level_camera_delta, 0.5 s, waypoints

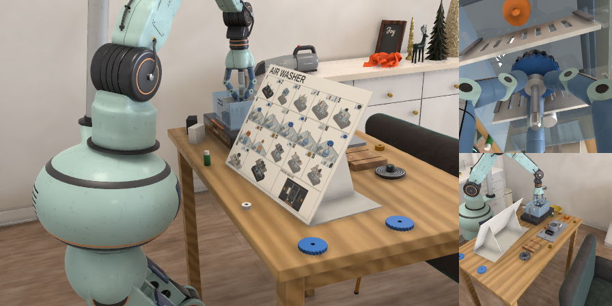R 21 362 1560, 0 100 0, 90 0 -44, 18, tips 0 -17 145, 15 9 145, -15 8 145. Base. Camera 496, -1 34 94, 100 4 0

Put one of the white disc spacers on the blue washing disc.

R500506500500500500485t500502499i498498499m502499500
